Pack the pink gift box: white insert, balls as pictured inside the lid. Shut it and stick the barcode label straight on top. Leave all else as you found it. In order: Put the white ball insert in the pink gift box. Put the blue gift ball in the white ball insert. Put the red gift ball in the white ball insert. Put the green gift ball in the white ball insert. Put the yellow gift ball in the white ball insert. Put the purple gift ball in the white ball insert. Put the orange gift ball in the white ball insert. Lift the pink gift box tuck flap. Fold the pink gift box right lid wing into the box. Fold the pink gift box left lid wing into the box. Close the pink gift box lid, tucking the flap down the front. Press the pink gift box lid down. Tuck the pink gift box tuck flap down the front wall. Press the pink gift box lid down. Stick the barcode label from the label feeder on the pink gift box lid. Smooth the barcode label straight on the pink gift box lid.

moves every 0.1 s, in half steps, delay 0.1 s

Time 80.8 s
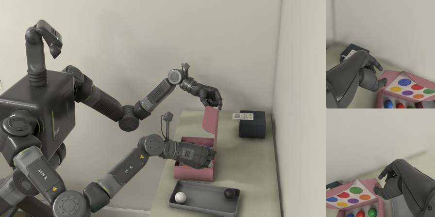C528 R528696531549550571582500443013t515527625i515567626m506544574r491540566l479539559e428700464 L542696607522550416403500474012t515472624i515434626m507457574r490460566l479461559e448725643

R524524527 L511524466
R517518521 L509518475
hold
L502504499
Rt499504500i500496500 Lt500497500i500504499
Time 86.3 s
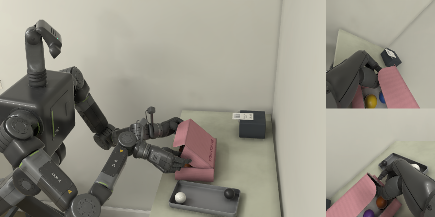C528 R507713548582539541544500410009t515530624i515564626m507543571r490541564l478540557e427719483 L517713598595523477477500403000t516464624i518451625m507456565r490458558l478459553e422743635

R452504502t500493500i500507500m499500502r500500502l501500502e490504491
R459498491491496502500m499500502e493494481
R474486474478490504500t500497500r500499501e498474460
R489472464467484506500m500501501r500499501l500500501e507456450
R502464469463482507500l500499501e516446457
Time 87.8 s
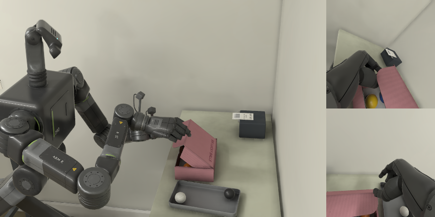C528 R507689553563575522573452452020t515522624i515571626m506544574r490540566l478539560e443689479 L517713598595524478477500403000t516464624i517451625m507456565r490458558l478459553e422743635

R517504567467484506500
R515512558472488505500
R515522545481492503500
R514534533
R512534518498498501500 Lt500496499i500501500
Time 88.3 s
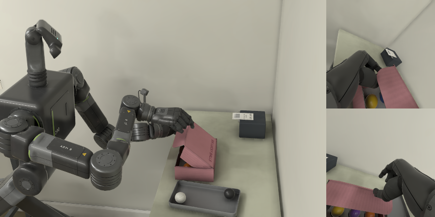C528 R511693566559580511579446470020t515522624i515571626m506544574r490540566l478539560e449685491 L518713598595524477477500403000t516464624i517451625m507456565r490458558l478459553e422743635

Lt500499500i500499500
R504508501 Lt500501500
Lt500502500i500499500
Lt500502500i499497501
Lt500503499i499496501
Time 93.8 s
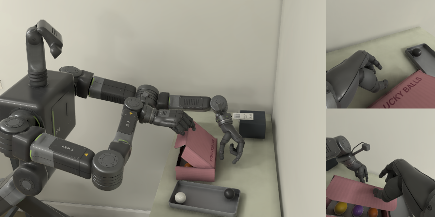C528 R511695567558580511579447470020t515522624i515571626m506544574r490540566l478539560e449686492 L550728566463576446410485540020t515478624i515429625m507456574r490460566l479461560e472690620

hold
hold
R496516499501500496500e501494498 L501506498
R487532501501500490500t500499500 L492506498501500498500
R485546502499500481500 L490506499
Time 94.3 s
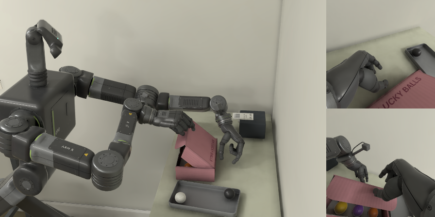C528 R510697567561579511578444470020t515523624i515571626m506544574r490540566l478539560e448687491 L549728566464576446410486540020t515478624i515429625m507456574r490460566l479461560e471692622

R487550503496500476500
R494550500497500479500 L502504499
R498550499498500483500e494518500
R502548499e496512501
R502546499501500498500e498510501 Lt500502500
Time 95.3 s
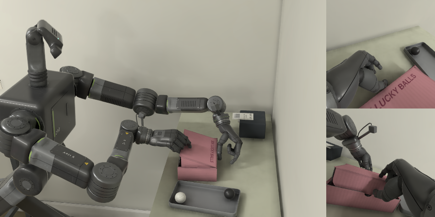C528 R507716567559580512579447470023t515520625i515572626m506544574r490540566l478539560e445697491 L547728566464576446410486541019t515476624i515429625m507456574r490460566l479461560e470695624

Ri499500499
R500506500501500511500t500495500i499507499e506484502 Lt500503500
R498506501504500518500t500493500i499509499
R493508502503500519500i500509500
R493514502502500515500i500504501
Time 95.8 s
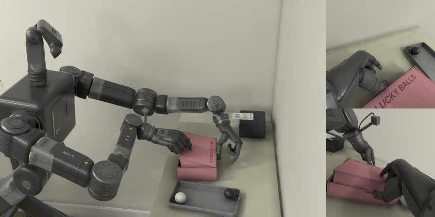C528 R506717568548587513585458468030t515516625i514579625m506544574r490540566l478539560e446695491 L547728566464576446410486540021t514479624i515429625m507456574r490460566l479461560e470695624

R491520502502500509500t500499500i500500501 Lt501501501
R494524500
R496518501i501497500
R498514499i501495500 Lt500499500
Ri501493500
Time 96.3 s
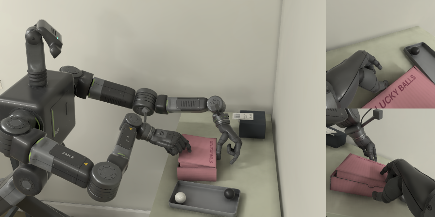C528 R504719568544589514587462468036t515514625i515585625m506544574r490540566l478539560e445697492 L547728566464576446410486540022t515479625i515429625m507456574r490460566l479461560e470695624

Ri501491500
Ri500490500 Lt500499500
Ri500489500
Ri500488499
hold
Ri501487499
Ri501486499
R502508499i501485499 L507494506505498497500t500494500i500504500
R505500497501496504500 L512470524515494490500i501510500
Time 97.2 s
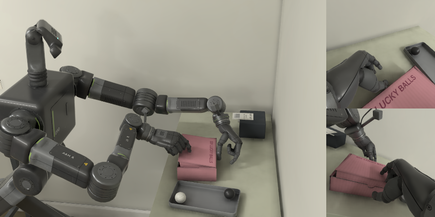C528 R504719568544589514587462468035t515514625i515584625m506544574r490540566l478539560e445697492 L547728565464576446410486540020t515478625i515429625m507456574r490460566l479461560e470695624

R509492496501494504500i501485499 L509450542523488483500t500494499i501511500
R512486495499492504500 L494446552528486481500t500494500i500505500e490508582
R512486495499494504500 L475456555528486481500t500495500i500503500
R508490494499496502500i499504501 L459464559529488479500
Ri499509501 L449474559529488479500t500498499i501504499
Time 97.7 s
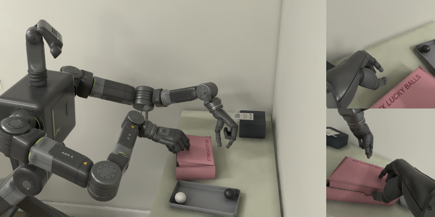C528 R506716568541590516589464473028t515514625i516569625m506544574r490540566l478539560e446694490 L545717580484591462404494527006t515468625i515439626m507456574r490460566l479461560e467699642

Ri499510501 L443484559529486479500t500499500i500501500
L441490559528486481500
L441494559530486481500
L443496557530488481500
L441502557530488481500
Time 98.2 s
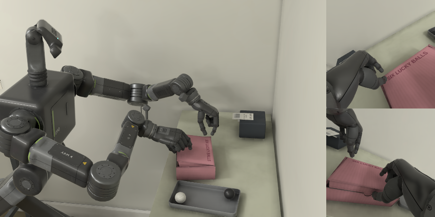C528 R506716567541590516589464473033t515514625i515579626m506544574r490540566l478539560e445694490 L531714596505599486401507515004t515467625i516440626m507456574r490460566l479461560e458702661

L449512551525488484500
L469528531517492490500
L489546511
L500556500
L501550488500500500500
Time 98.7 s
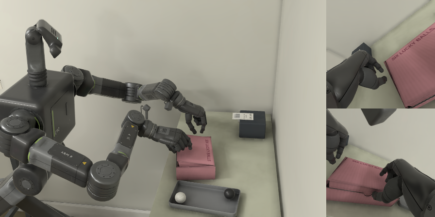C528 R506716567541590516589464473033t515514625i515579626m506544574r490540566l478539560e445694490 L523721604513599498402513511004t515467625i516440626m507456574r490460566l479461560e452705668

L498532462
R502502499 L496512453
L501500482
L506494518e498480522
L506480533
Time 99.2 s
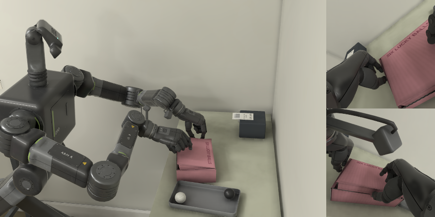C528 R506716567541590516589464473033t515514625i515579626m506544574r490540566l478539560e445694490 L523724600514599498402514511004t515467625i516440626m507456574r490460566l479461560e452707666

L504464524
L503452511
L503454503
L502472501
L502492499
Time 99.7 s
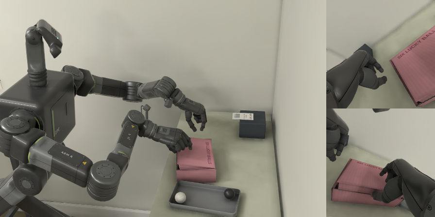C528 R506716567541590516589464473033t515514625i515579626m506544574r490540566l478539560e445694490 L523714603514599498402514511004t515467625i516440626m507456574r490460566l479461560e454702668

hold
hold
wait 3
L499502498
hold
hold
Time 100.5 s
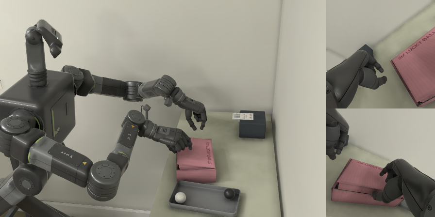C528 R506716567541590516589464473033t515514625i515579626m506544574r490540566l478539560e445694490 L523714604514599498402514511004t515467625i516440626m507456574r490460566l479461560e454702668

hold
R493506486500492500500e497486474
R484510473501486498500e486488453
R481514470502486499500
R484520481502490501500 L501502496
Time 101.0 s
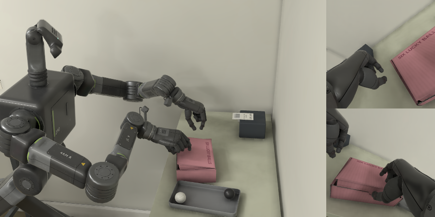C528 R504716564541589518590463478033t515514625i515579626m506544574r490540566l478539560e443694483 L523714604514599498402514511004t515467625i516440626m507456574r490460566l479461560e454702668

R492524492
R496526499
R499520498500500500500
hold
Ri500496500
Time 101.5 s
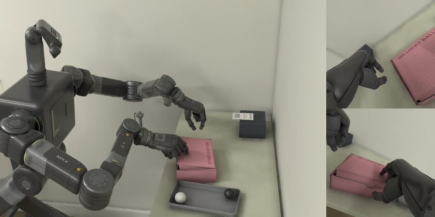C528 R501719563541589520591462481034t515514625i515582626m506544574r490540566l478539560e441696481 L523714604514599498402514511004t515467625i516440626m507456574r490460566l479461560e454702668

hold
Ri500495500
R505510497i500495500 L503512505
R507500498i500494500 L500530516
R511490499 L499546529
R511480499i500495500 L498550531
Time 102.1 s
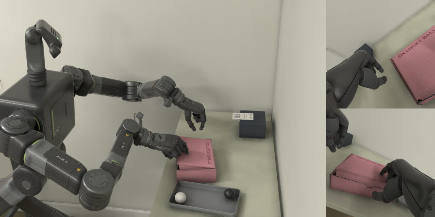C528 R502719563541589520591462481033t515514625i515580626m506544574r490540566l478539560e442695481 L523717606514599498402514511004t515467625i516440626m507456574r490460566l479461560e451704671

R507480498 L500538525
Ri500502500 L499522510
hold
Ri500503500
hold
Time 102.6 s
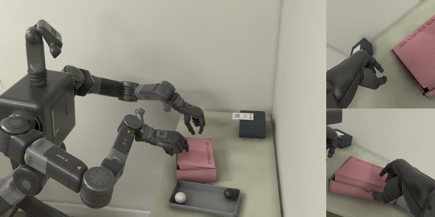C528 R503715563540589520591463481032t515514625i515578625m506544574r490540566l478539560e442694481 L522723610514599498402514511004t515467625i516440626m507456574r490460566l479461560e447705674

R502498499t501503500i500497500
R504476493499500502500t501509500i500491500e511468499
R509454484497498505500t500512500i500488500
R525456455489496511500t500512500i500488500
R540476428482492520500t499511500i500489500
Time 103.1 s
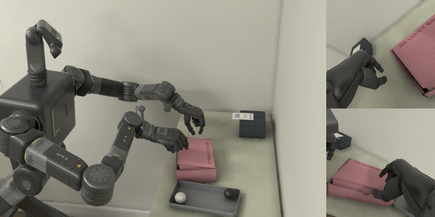C528 R504709561538591519592465482019t515523625i515570626m506544574r490540566l478539560e443688479 L522723610514599498402514511004t515467625i516440626m507456574r490460566l479461560e447705674

R552496408479490525500t500504500i500494500 L502504499
R553510409479488525500t500504500i500496500
R549528418479490523500t500502499i500496499e492460475
R540542434480490521500t501507498i501491498m500500499r500500498l501500499
R525552461486494515500t500502499i500498499m500500501r500501500l501500500
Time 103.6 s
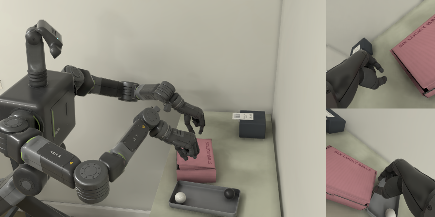C528 R514711540518598504598482495005t515532624i516560625m506544574r490540566l478539560e441679472 L522723610514599498402514511004t515467625i516440626m507456574r490460566l479461560e447705674

R510558484t501505499i501496499m500500499r500500499l500500499
R502562501t499499501i499505501m500500501r500500501l500500501
R501558504
R502538523
R503516536t500499500
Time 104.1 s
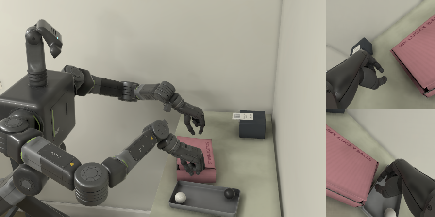C528 R516724538513599500599487498003t515534624i516559625m506544574r490540566l479539560e441685474 L522723610514599498402514511004t515467625i516440626m507456574r490460566l479461560e447705674

R504496516
R503484482
R501466467e491466471
R500452477502500499500t500497500i499504500e496460478
R494440498505502495500t500491500i499509500e501462488
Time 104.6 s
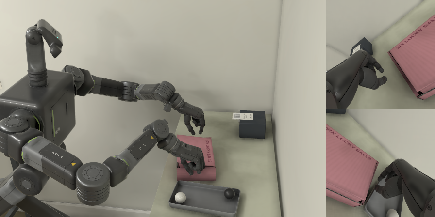C528 R516719538514599500599486498004t515533624i516560625m506544575r490540566l479539560e441682472 L522723610514599498402514511004t515467625i516440626m507456574r490460566l479461560e447705674

R487438519509504490500t500486500i499514500e502470494
R470450544514506487500t500484500i500516500
R459468561517508484500
R451492576517508482500
R452506578518508478500
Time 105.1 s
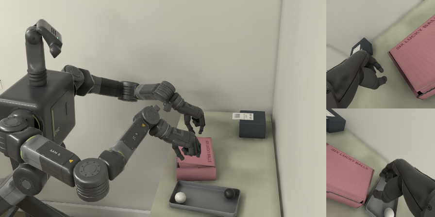C528 R511707545522597507597478492029t515517624i515578625m506544575r490540566l479539560e441680473 L522723610514599498402514511004t515467625i516440626m507456574r490460566l479461560e447705674

R463528575520510479500
R474540566520510479500e509542538
R486536544514506485500
hold
hold
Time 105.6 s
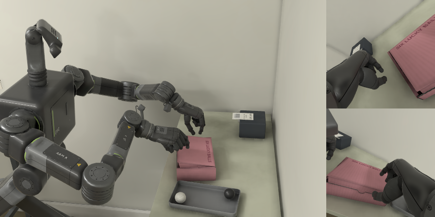C528 R503712563540589519591463481032t515514624i515579625m506544575r490540566l479539560e443691481 L522723610514599498402514511004t515467625i516440626m507456574r490460566l479461560e447705674

hold
hold
R503516505
R503528513
R500534515
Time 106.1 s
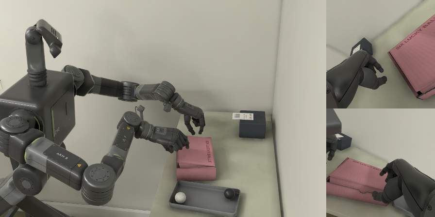C528 R503713564540589520591463481032t515514624i515579625m506544575r490540566l479539560e443692482 L522723610514599498402514511004t515467625i516440626m507456574r490460566l479461560e447705674

R499532510
R499528504
R498526501
hold
R501514498
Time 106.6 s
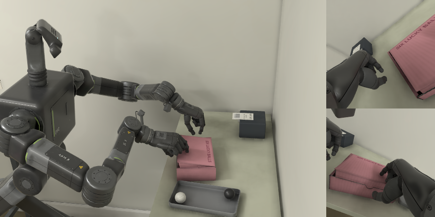C528 R502719566541589520591462481033t515514624i515581625m506544575r490540566l479539560e442695484 L522723610514599498402514511004t515467625i516440626m507456574r490460566l479461560e447705674

hold
Ri500497500
hold
R502504499i500496500 L518492488495502505500t500505500i500495500
R504488499e510478501 L543474470482506512500t500510500i500489500
R501482502501500496500t500502500i500497500e512478503 L568462456473508517500t500510500
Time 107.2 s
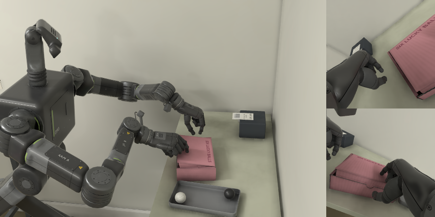C528 R502719566541589519591462481033t515514624i515581625m506544575r490540566l479539560e443695484 L524722609512599496401512512007t515469625i516438625m507456574r490460566l479461560e450704671

R498484508501500482500t501508500i501494500m500500498r500500498l500500499e507490506 L574460447470508519500
R491498512500500471500t501510499i501492499m500500497r500500497l501500497e502508509 L571472443470508519500
R488502515499500465500t500500501i500499500m500499500r500501500l501500500e499514512 L569482436468508518500
R490506514500500471500t499496500m500500501r500500501l500500501 L564504430468508518500
Rm500500502 L561518425468508518500
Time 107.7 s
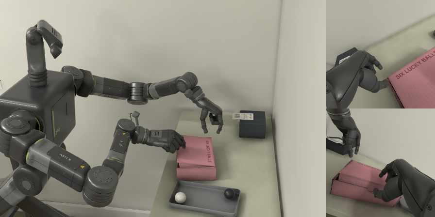C528 R501716569558579519582445481023t515520624i516574625m506543573r490540565l479539559e443697486 L540715594494595470402499517020t515478625i516429626m507456574r490460566l479461560e462700654

Rt500498500 L553536425470506519500
L545548423470506519500
L528556425471506517500
R501502498 L511564426471506517500
R507502498t500506500i500496500 L495556443477506515500
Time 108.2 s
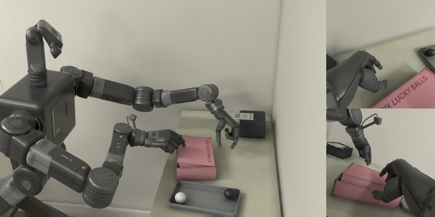C528 R501716570561577519579442481028t515517624i515576625m506544574r490540566l478539560e443698486 L550723575476582447404489525020t515478625i516429626m507456574r490460566l479461560e468699634

R515502498501500498500 L480534468
R521498497501500496500i500496500 L478512490
R521490499501500496500t500504499i500496499m500500499 L485506500
R516480500501500496500t500501500i500499500m499500500
R515470498499500496500t500504500i500497500m500500499
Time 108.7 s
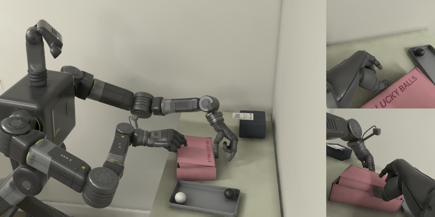C528 R504714570562576519578441481021t515522624i515571625m506544574r490540566l478539560e443697486 L545728569472576442405486528019t515477625i516429626m507456574r490460566l479461560e466704634

R515466498500500494500t501508499i500495500m500500498r500500498l501501498e512470501
R515462498500500492500m501500497r500500497l501500497
R517464498t500501500i499502501m500500501r500500501l501500500
R521464497t500498500r500500502l500500502 Lt499503500
R524466496t500497500r500500502l500500502 Lt499504500
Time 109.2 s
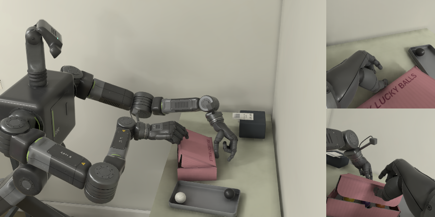C528 R507704570565573519576437481017t515524624i515569626m506543572r490540565l479539558e445692486 L545728569471576442405486528018t515475624i516429626m507456574r490460566l479461560e466703634

R526466497
R528468497499500504500i500500499e513462506 Lt499505500
R529468500500500506500e515460506 L502504499498500499500
R523476498t500502500e511466505 Lt499506500
R515490498
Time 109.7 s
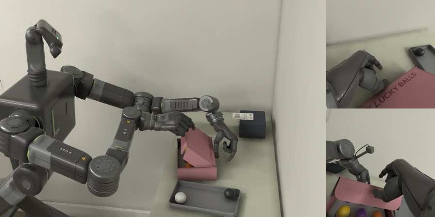C528 R512695569563575519577440481022t515521624i515571625m506543574r490540566l479539560e447686487 L545728569471576441405486528019t515476624i516429626m507456574r490460566l479461560e466704634

hold
Rt500503500
hold
R501504498i500498500
R483498493t500507500i500493500 Lt500505501
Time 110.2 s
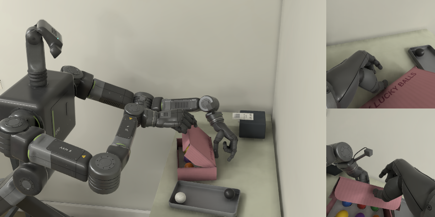C528 R513694569563575519577440481021t515522624i515571625m506543574r490540566l479539560e447685487 L545728569471576441405486528020t514478624i516429626m507456574r490460566l479461560e466704634

R463492490t500509500i500491500 Lt501504501
R454486486t500505499i500496499r500500499l500500499 L502504499
R458486478t500510498i501491498m500500497r500500497l500500498 L505504497t501499500
R480488451501494502500t501515496i502486496l501500497e480480445 L518504501500496500500
R502492424503488505500t500501501i500499501m500500501r500500501l500500501e461476415 L531504502t500497500
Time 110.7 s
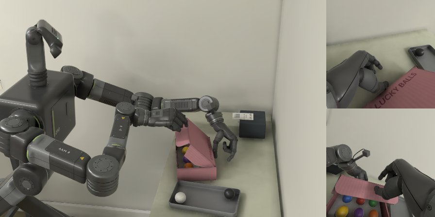C528 R504691566563575520577439481005t515533623i516561624m506543572r490540564l479539558e445685481 L545728569471576441405486528024t515481625i516429626m507456574r490460566l479461560e466703633

R515492405505484505500t499498502i499502502e445474398 L527502501502496501500
R520496404507484506500t500497501i500503501m500500502r500500501l500500501e435478402 Lt500498500
R529504408505484505500t500498501i500501501m500500501r500500501l500500501e435480412
R537516417505484503500e437484427
R537544433505484503500
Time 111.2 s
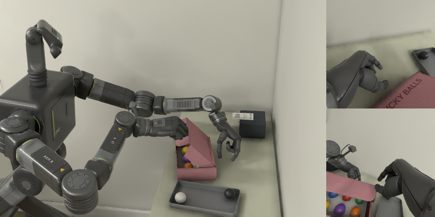C528 R508690544557577530582443489002t515534624i516559625m506543574r490540566l478539559e430682459 L549728569473576441404486526021t515479625i516429626m507456574r490460566l479461560e467701632

R530568450505486503500
R520588472503488505500
R512594485503492503500
R506596493503492503500e480536497
R505596497503492503500e482534499 L504504501
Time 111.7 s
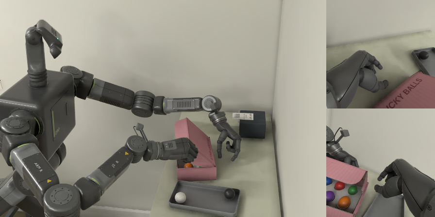C528 R513707536551577538584446496004t515533625i516560626m506543574r490540566l478539560e421691454 L549728569473576441404486526021t515478625i516429626m507456574r490460566l479461560e467701632

R512584501502492501500e490528506
R519574507502494501500
R523554516
R522536527
R517518521
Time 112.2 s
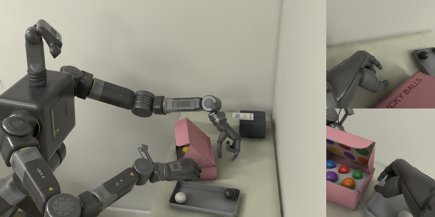C528 R516725537548577542585447500004t515533625i516560626m506543574r490540566l478539560e422699459 L549728570473576441404486526021t515478625i516429626m507456574r490460566l479461560e467701632

hold
hold
hold
hold
hold
L508504502
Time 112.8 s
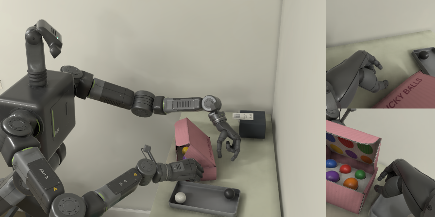C528 R517726539548577542585447500004t515533625i516560626m506543574r490540566l478539560e423700460 L549728570473576441404486526021t515478625i516429626m507456574r490460566l479461560e467701632

hold
hold
hold
R502504523
R501504542
R500504529
